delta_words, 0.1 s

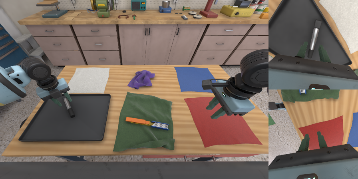R 307 361 202, 1 100 0, 1 0 100, 29. L -364 447 310, 0 100 -1, 79 1 61, 39. Base. Head 0 49. Camera 1364, 0 75 66, 100 0 0

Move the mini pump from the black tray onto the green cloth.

L down 13 away 1 ccw 1 B500500500
